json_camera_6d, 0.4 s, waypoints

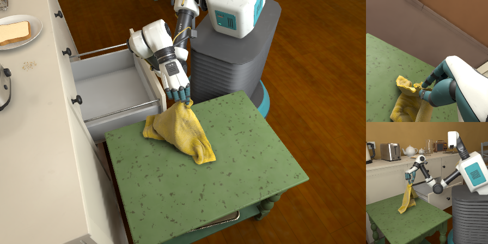R 9 -72 855, 21 69 69, 30 63 -72, 0, tips 15 35 125, 16 53 126, 7 44 68, -10 41 61, -21 40 55. Camera 1383, 0 -60 -80
{"arm": {"position": [0.009, -0.072, 0.855], "rotation": [0.932, -0.354, 0.075, 0.296, 0.626, -0.721], "gripper": 0.000, "thumb": [0.015, 0.035, 0.125], "index": [0.016, 0.053, 0.126], "middle": [0.007, 0.044, 0.068], "ring": [-0.010, 0.041, 0.061], "little": [-0.021, 0.040, 0.055]}}

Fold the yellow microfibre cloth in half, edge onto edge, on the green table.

{"arm": {"position": [-0.009, -0.070, 0.823], "rotation": [0.945, -0.317, 0.081, 0.278, 0.647, -0.710], "gripper": 0.000, "thumb": [0.015, 0.043, 0.123], "index": [0.018, 0.045, 0.123], "middle": [0.007, 0.044, 0.068], "ring": [-0.010, 0.041, 0.061], "little": [-0.021, 0.040, 0.055]}}
